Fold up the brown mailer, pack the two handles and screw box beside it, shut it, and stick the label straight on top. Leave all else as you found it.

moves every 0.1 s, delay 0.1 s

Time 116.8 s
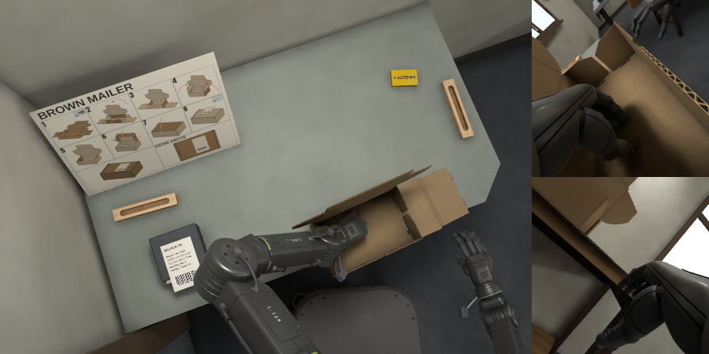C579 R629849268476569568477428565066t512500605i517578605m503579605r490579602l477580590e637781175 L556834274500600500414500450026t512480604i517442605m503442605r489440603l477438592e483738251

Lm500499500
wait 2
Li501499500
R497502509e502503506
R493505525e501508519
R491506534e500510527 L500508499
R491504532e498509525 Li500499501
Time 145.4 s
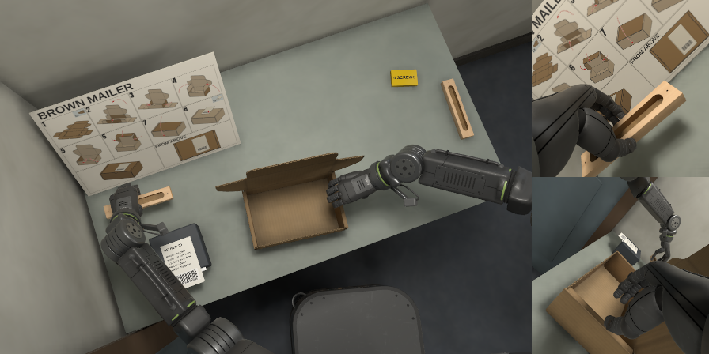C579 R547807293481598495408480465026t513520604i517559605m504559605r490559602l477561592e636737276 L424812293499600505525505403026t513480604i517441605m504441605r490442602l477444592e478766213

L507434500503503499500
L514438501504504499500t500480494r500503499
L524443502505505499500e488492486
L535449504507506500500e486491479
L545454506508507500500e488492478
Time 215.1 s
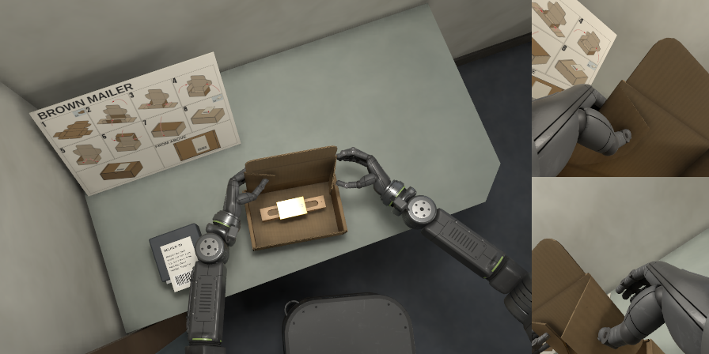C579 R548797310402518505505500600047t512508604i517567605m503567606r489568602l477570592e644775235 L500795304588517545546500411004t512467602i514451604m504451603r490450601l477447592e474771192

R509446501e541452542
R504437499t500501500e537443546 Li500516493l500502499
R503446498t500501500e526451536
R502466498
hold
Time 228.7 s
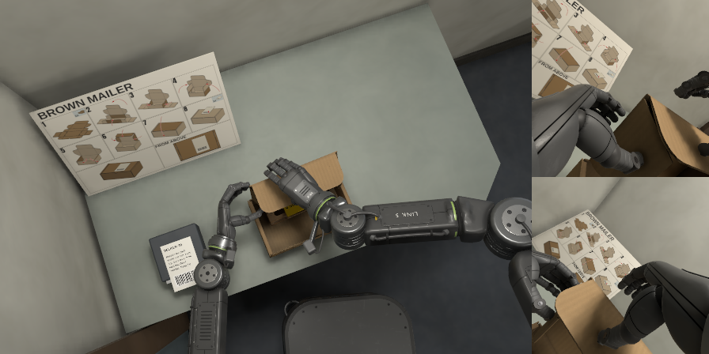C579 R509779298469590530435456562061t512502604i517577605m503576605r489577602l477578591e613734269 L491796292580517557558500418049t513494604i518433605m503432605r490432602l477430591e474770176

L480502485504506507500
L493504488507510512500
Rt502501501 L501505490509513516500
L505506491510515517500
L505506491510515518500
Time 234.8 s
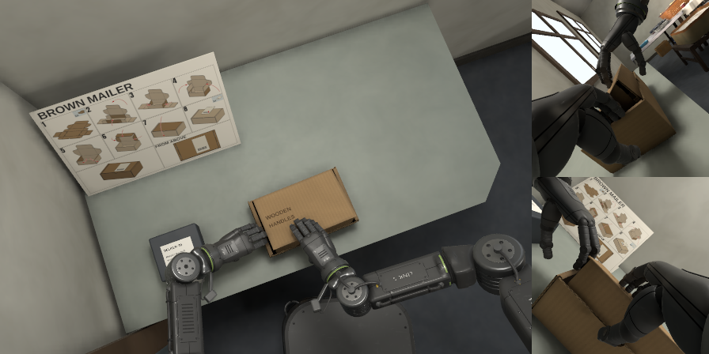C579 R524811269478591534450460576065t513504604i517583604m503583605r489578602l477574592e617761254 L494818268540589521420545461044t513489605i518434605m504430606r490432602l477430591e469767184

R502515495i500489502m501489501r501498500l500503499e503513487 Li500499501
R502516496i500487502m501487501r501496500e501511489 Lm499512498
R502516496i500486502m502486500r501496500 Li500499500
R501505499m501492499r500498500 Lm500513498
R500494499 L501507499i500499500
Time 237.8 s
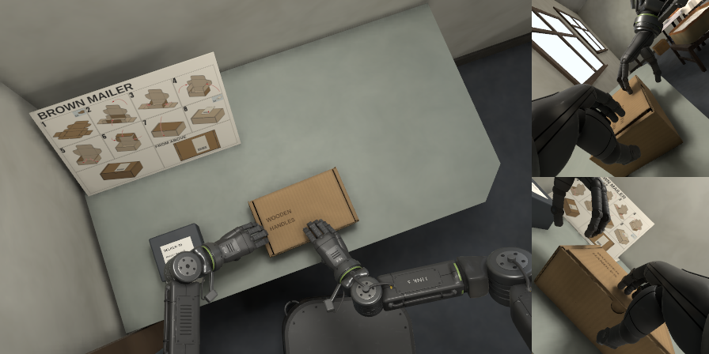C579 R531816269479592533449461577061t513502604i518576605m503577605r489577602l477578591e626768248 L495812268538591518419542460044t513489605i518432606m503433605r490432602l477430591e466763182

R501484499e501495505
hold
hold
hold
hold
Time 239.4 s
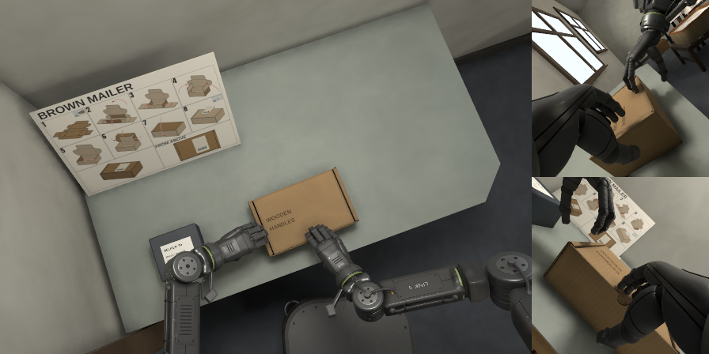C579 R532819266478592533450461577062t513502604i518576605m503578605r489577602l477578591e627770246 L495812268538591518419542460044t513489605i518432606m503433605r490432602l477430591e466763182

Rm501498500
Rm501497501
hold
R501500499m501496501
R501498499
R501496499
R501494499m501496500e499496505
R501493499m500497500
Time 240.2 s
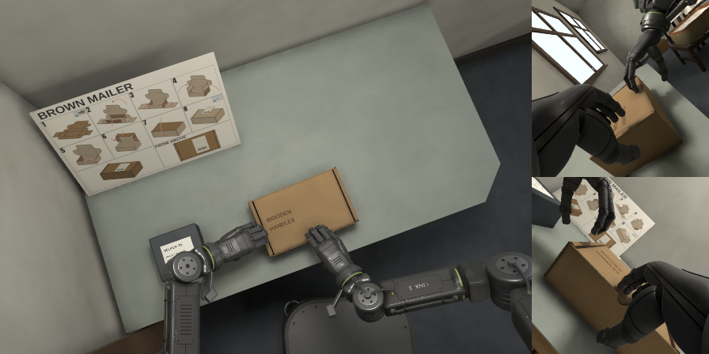C579 R532819266478592533449461577061t513502604i518576605m504576606r489577602l477578591e627770246 L495812268538591518419542460044t513489605i518432606m503433605r490432602l477430591e466763182

R501492499m499501500
R500487499e501500500
R501478499e504503496
R501476499
R501482499
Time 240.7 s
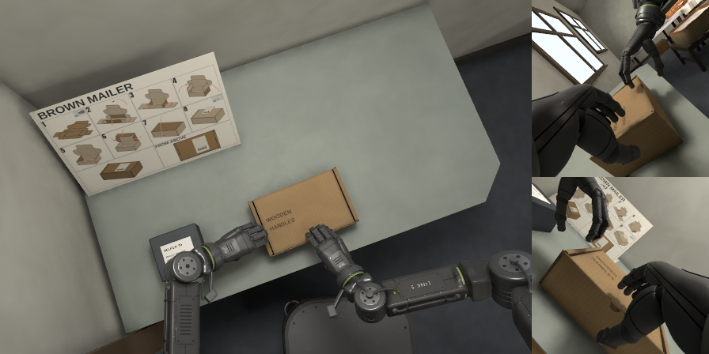C579 R532813266479592532449461577061t513502604i518576605m503576606r489577602l477578591e628769247 L495812268538591518419542460044t513489605i518432606m503433605r490432602l477430591e466763182

R501491500
hold
hold
hold
R505492512500493500500t500503500i500497500m500497500r500497500l500494501 L495500493503493499500t500497500i500503500m500502500r500503500l500504500
R509485524499486499500t500505500i500495500m500495500r500495500l500492501 L488501487507486497500t500495500i500505500m500505500r500505500l500506500
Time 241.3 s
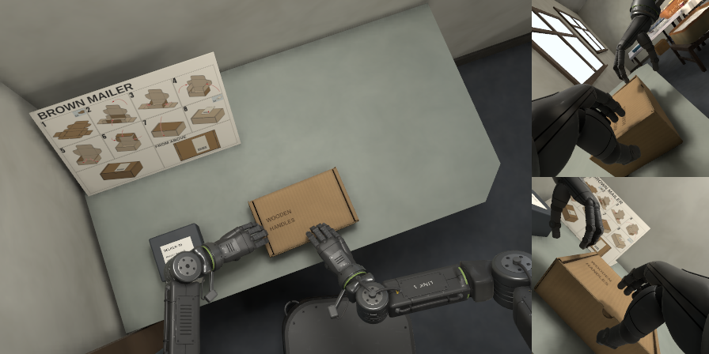C579 R532810266479592532449461577061t513502604i518576605m503576606r489577602l477578591e629769247 L495812268538591519419542460044t513489605i518432606m503433605r490432602l477430591e466763181

R513479535499480499500t500505500i500495500r500495500l500493501 L483502482509480496500t500495500i500505500l500506500
R514478538499479499500t500505500i500495500m500495500r500495500l500495500 L482502481510478496500t500495500i500506500m500505500r500505500l500505500
R514480539499478499500t500505500i500495500m500495500r500495500l500495500e527456531 L481502480510477496500t500496500m500504500r499504500
R514484539499478499500t500504500i500495500m500495500r500495500l500495500e522454529 L481502480510477496500t500495499i500503499m500501500
R514490539499478499500t500504500i500495500m500494500r500495500l500495500e517453527 L481503480510478496500t501486497i500508498m500504499r500502500
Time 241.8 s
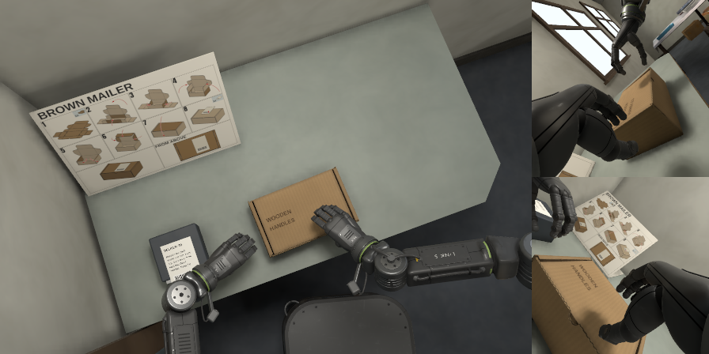C579 R537803280473593525429463560045t513510604i518568605m503568606r489568602l477567592e640754259 L488812261535585540435552445029t513482605i517440606m503440605r489440602l477438591e474766163

R514496540499478499500t500504500i500495500m500494500r500495500l500495500e510454524 L482503480510478497500t500498500i500502500m500501500
R515503541499478499500t500504500i500495500m500494500r500495500l500495500e499455523 L482503481509478497500t500493499i500504500m500502500
R514509542499478500500t500504500i500495500m500494500r500495500l500495500 L482503481509478497500t499506501i500496501m500499501
R514513542499478500500t500504500i500495500m500494500r500495500l500495500 L482503481510478496500
R514513540499479500500t500504500i500495500m500494499r500495500l500495500 L483503481510477496500
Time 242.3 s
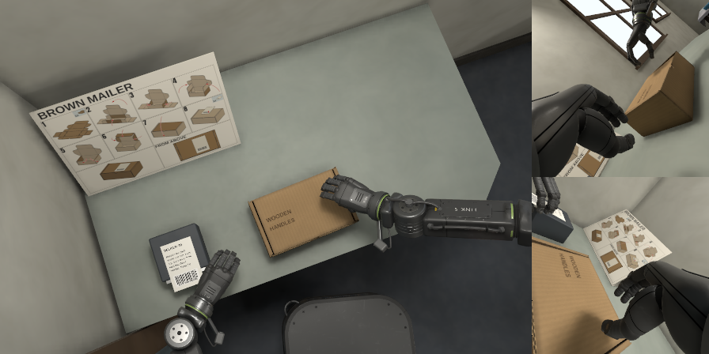C579 R541803295468594515414465538033t513515605i518561605m503560606r489562602l477560592e642739267 L480813255524578558455562436019t513474604i517445605m503442605r490441602l477439591e486769153

R511508529499485499500t500505500i500495500m500494499r500495500l500495500 L483503481510477496500
Rt500505500i500495500m500494500r500495500l500495500 L483503481510477496500
Rt500505500i500495500m500495500r500495500l500495500 L483503481510478496500
R501499499500499500500t500505500i500495500m500495500r500495500l500495500 L483503481510478496500e541510500
Rt500505500i500495500m500495500r500495500l500495500 L483503481509478497500e539509503
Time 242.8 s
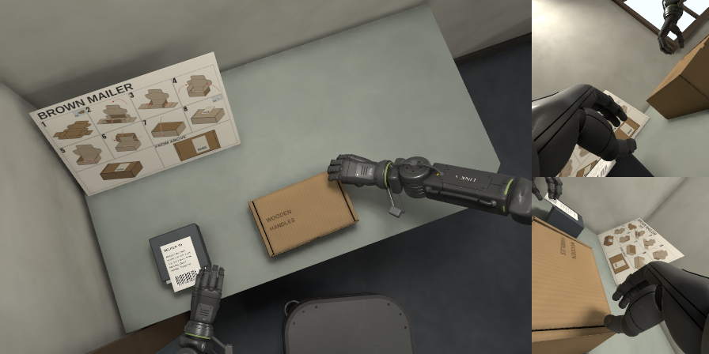C579 R545807306467594507408466521016t513522605i517553605m503550605r489553602l477551592e634730271 L471814247505566575482575436026t512480604i517441605m503441605r490441602l477439591e508775149

Rt500505500i500495500m500495500r500495500l500495500 L483503482509477497500e538509506
Rt500505500i500494500m500495500r500495500l500495500 L483503482510477496500e536508508
Rt499505500i500494500m500496500r500495500 L483503483510478496500e529506507
Rt499505500i500494500r500495500 L484503483510478496500e523503506
Rt500506500 L485503484509479497500e518502504
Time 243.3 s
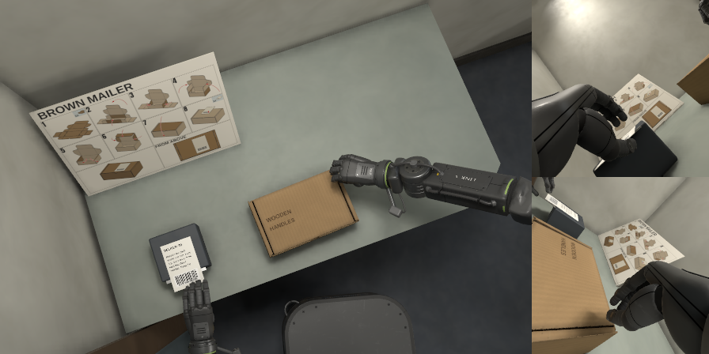C579 R545807306467594507408466521002t513529605i518545606m503543605r489546602l477544592e633730271 L464815241486556581504583444026t512480604i517441605m503441605r490441602l477439591e520778151

Rt500506500 L489503488506484497500e513501503
Rt500504498i500497499m500499499 L494501493
Rt501506498
Rt501504498i500498499
Rt501505499m500499500
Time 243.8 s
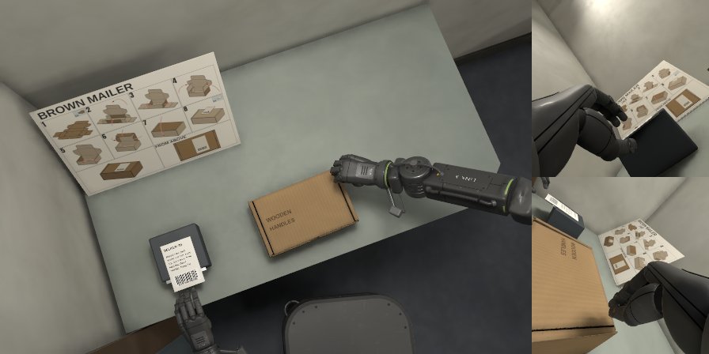C579 R545807306467594507408466521000t512534604i518541605m503541605r489543602l477544592e633730271 L459816237471551581517586452026t512480604i517441605m503441605r490441602l477439591e525778152

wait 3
Rt501505499
hold
Rt501504499
Rt501503499i500501500
hold
hold
Rt501504498
hold
Rt501505498i500500499
L499501504
L497502511e489503504
L495503516
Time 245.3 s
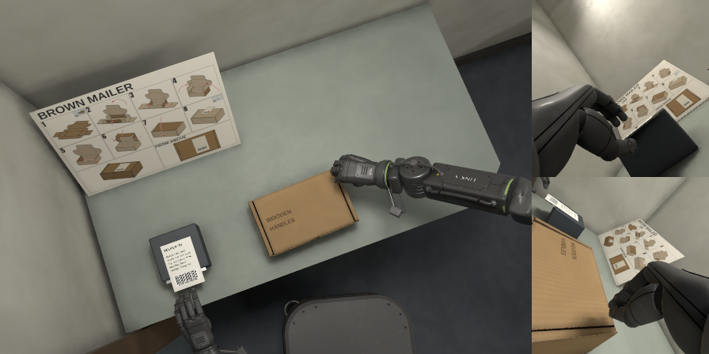C579 R545807306467594507408466521000t512533604i518540605m503541605r489543602l477544592e633730271 L459816237471551581517586452026t512480604i517441605m503441605r490441602l477439591e525778152

L494502517
L494500517
L494499517e497507516
L496499513e499506514
Le500504509
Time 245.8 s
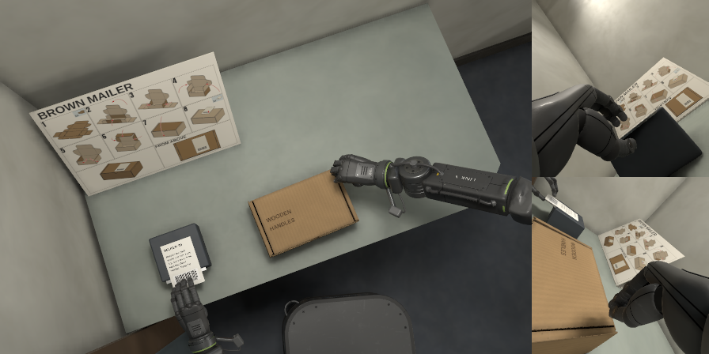C579 R545807306467594507408466521000t512533604i518540605m503541605r489543602l477544592e633730271 L457817244471551581517586452026t512480604i517441605m503441605r490441602l477439591e521780156

hold
Lt500499500i500501500m500502500r500501500l500501500
Lt500495500i500505500m500505500r500505500l500505500
Lm500505500
Ri500501500 Lt500496500i500505500m500506500r500505500l500505500
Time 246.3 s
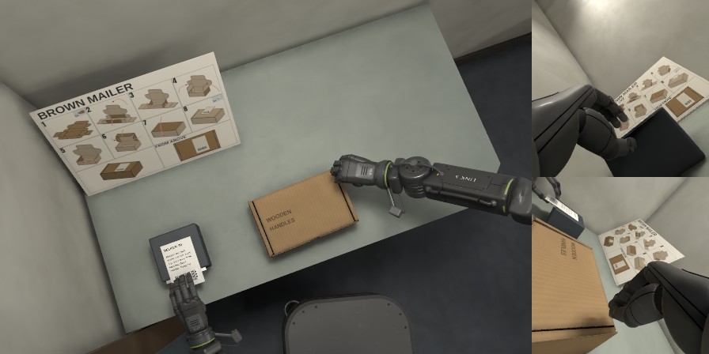C579 R545807306467594507408466521000t512533604i518540605m503541605r489543602l477544592e633730271 L456817246471551581517586452021t512477604i517444605m503444605r490444602l477442592e521781158

Lt500497500i500505500m500506500r500505500l500505500
Lt500497500i500505500m500506500r500505500l500505500
Ri501501500 Lt500497500i500506500m500506500r500505500l500504500
Lt500496500i500506500m500506500r500505500l500504500
Li500506500m500506500r500505500l500504500
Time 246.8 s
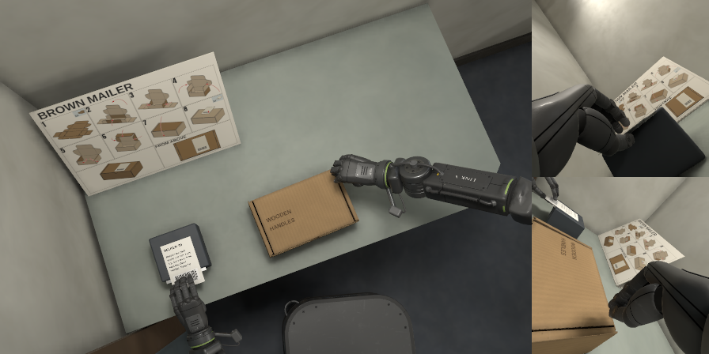C579 R545807306467594507408466521000t512533604i518540605m503541605r489543602l477544592e633730271 L456817246471551581517586452007t513472604i517452606m503453606r490451602l477449592e521781158

Ri500501500 Lt500496500i500506499r500505500l500504500
Lt500496500m500502499r500504500l500505500
Lt500498500i500502500m500502499r500505500l500506500
Lt501492497i500505498m500504498r500505500l500507500
Rt500504499 Lt502486494i499508496m501506497
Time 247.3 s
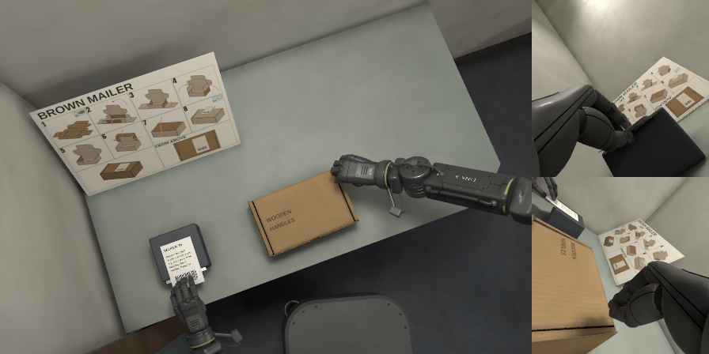C579 R545807306467594507408466521000t512533604i518540605m503541605r489543602l477544592e633730271 L456817246471550581517586452001t513470605i518457606m503456606r489458603l477456592e521781158

Lt502483493i499509496m501507497r501504498
Lr501505498
L501500499500500500500i499509497
hold
Li499509496r501505497
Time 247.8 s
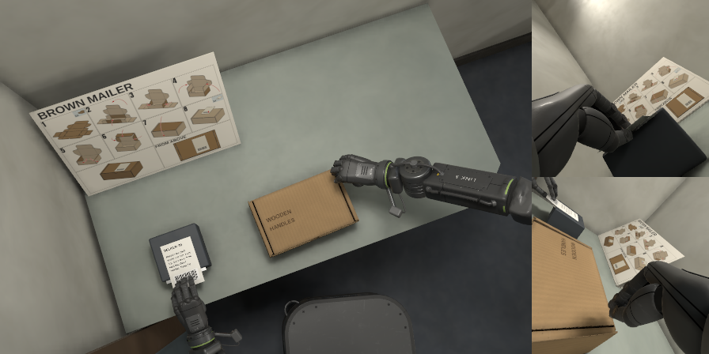C579 R545807306467594507408466521000t511533604i518540605m503541605r489543602l477544592e633730271 L456817246471550581517587453000t513468604i517458605m503457606r489459603l477460592e521781158

hold
hold
L500501499
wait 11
Le510504511
Le518507520
Le523509527
L500500499e522508528
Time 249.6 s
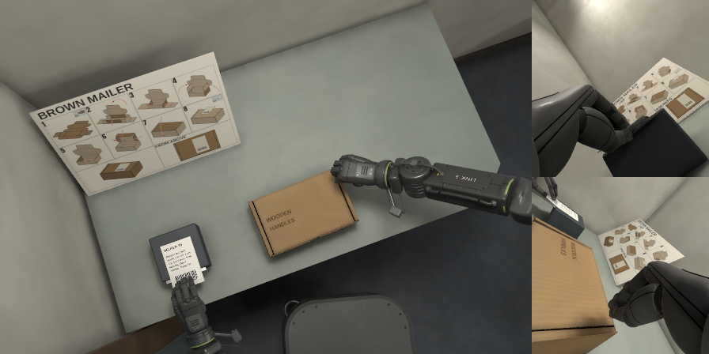C579 R545807306467594507408466521000t511533604i518540605m503541605r489543602l477544592e633730271 L456817246471550582516587453000t513468604i517458605m503458606r489459603l477460592e523782160

L501495499e517505519
L501488499
L501477498
L501468497
L502460496
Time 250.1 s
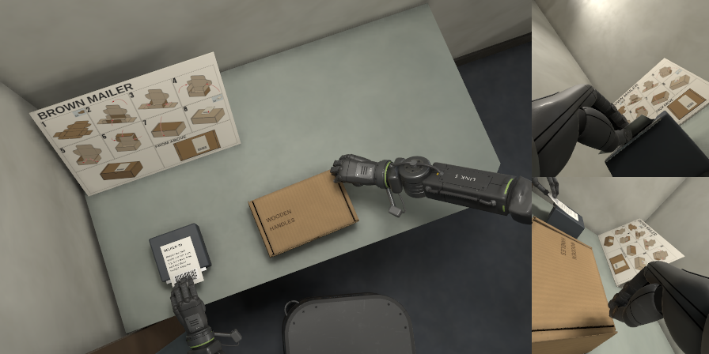C579 R545807306467594507408466521000t511533604i518540605m503541605r489543602l477544592e633730271 L456814246471550581517586452000t513467604i517459605m504459605r489461602l477460592e530784166

L501456496
L501454497t500486495r500499500e499491478
L503453498e497491477
L509451502e498490476
L518451508e499490478
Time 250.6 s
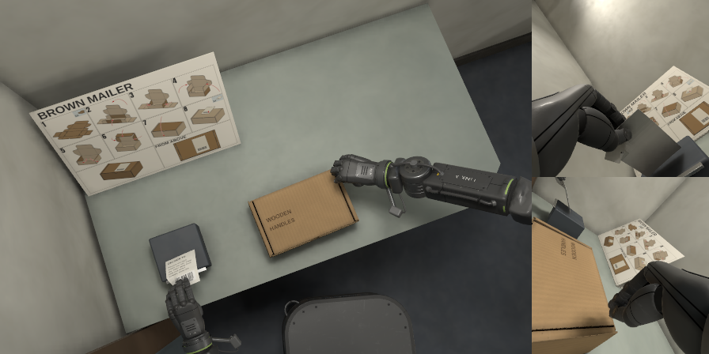C579 R545807306467594507408466521000t511533604i518540605m503541605r489543602l477544592e633730271 L456796245471551581517586452000t513466604i517458605m504459605r490463601l477460592e531780158

L530459515e505490483
L540468521e510492489
L547476526e513494494
L551479529501501500500e511495495
L554481530e504496495
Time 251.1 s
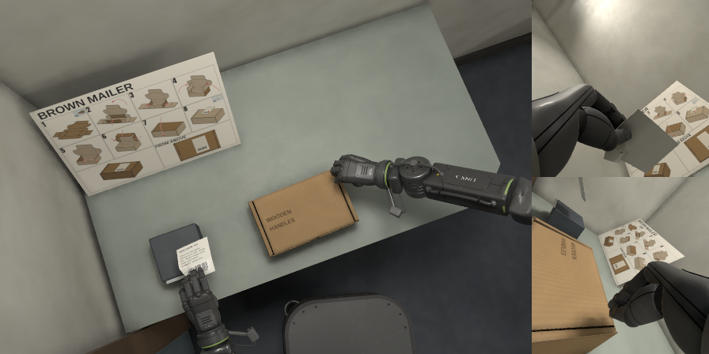C579 R545807306467594507408466521000t511533604i518540605m503541605r489543602l477544592e633730271 L468781252471551581517586452000t513466604i517458605m504459606r490462601l477460592e533777150

L555483530e491497492
L554487530e470498489
L554493530501502500500e449500492
L554504529e448504502
L554514528e457509514
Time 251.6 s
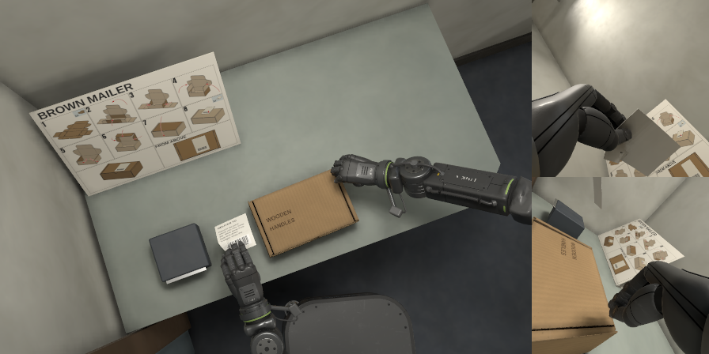C579 R545807306467594507408466521000t511533604i518540605m503541605r489543602l477544592e633730271 L490774265471550582517587453000t513466604i517458605m504459606r490462601l477460592e527775147

L553521528e466512525
L553525528e470514533
L553527528e474515539
L552528528e480516544
L552528528499502500500e489516547
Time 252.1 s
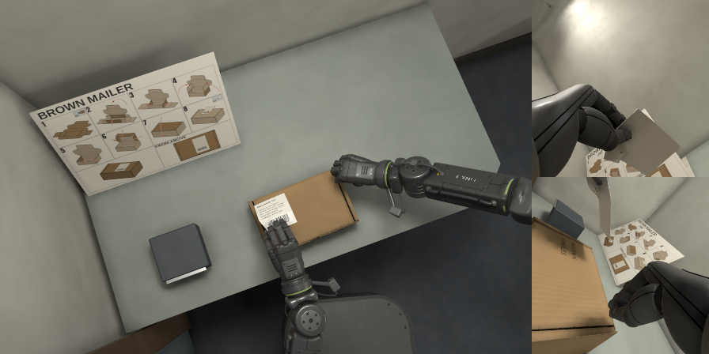C579 R545807306467594507408466521000t511533604i518540605m503541605r489543602l477544592e633730271 L514783279472550582517587453000t513466604i517458605m504459606r490462601l477460592e511781160

Rt501504499 L549526527e494514548
L535518519e497509536
L519509510
L507503502500501500500
hold
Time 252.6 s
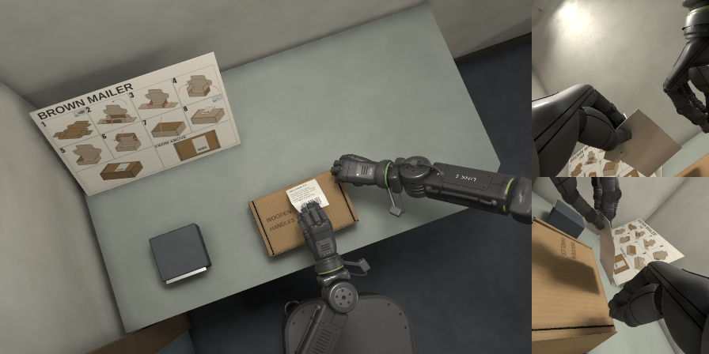C579 R545807306467594507408466521000t511533604i518540605m503541605r489543602l477544592e633730271 L529792287473550582516587452000t513466604i517458605m504459606r490462601l477460592e510785173

hold
hold
hold
hold
hold
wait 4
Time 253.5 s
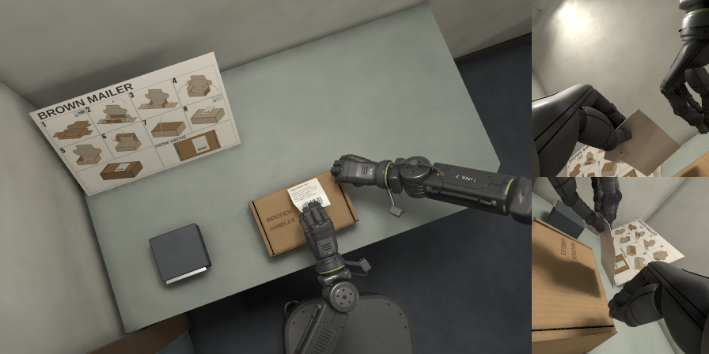C579 R545807306467594507408466521000t511533604i518540605m503541605r489543602l477544592e633730271 L529792287473550582516587452000t513466604i517458605m504459606r490462601l477460592e509785173

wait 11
Lt499487494i500510496
hold
hold
hold
hold
hold
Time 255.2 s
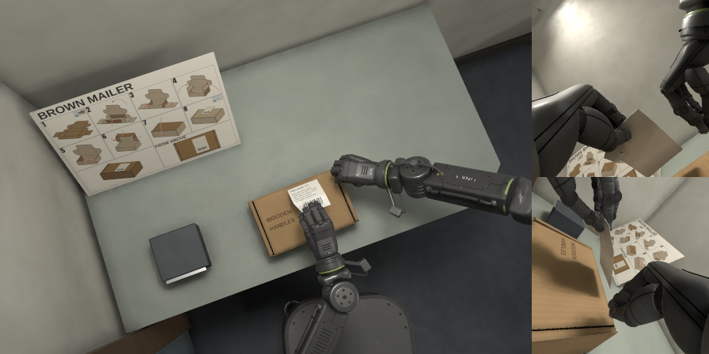C579 R545807306467594507408466521000t511533604i518540605m503541605r489543602l477544592e633730271 L529792287473550582516587452000t512466603i517458605m504459606r490462601l477460592e509785173

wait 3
L501507500
L502515501
L503520499
L503521496
L505520489
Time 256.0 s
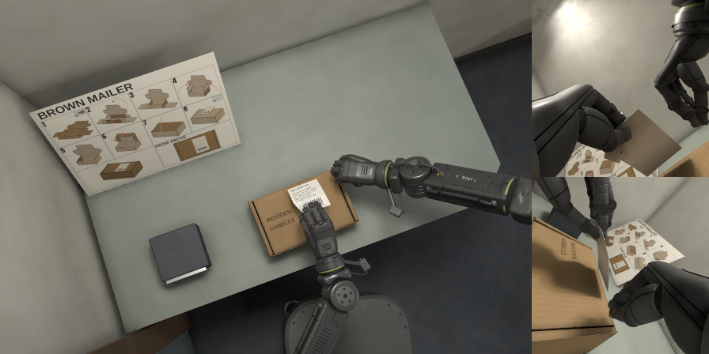C579 R545807306467594507408466521000t511533604i518540605m503541605r489543602l477544592e633730271 L530796288473550582516587453000t512466603i517458605m504459606r490462601l477460592e509785174

L506520484
L507521482
L506521483
L505520487
L503517491
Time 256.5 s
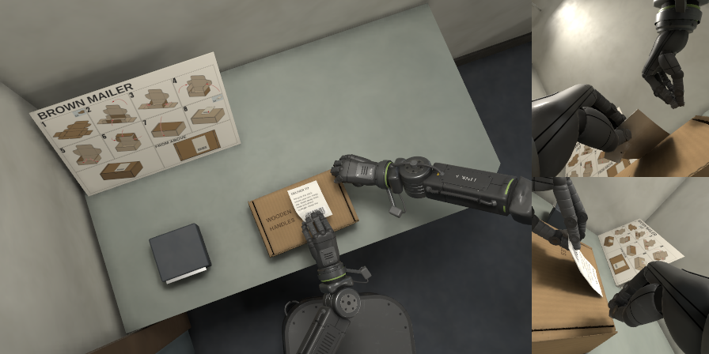C579 R545807306467594507408466521000t511533604i518540605m503541605r489543602l477544592e634730271 L532804282473550582516587453000t512466603i517458605m504459606r490462601l477460592e509785172

L502511495t500487495
hold
hold
hold
hold
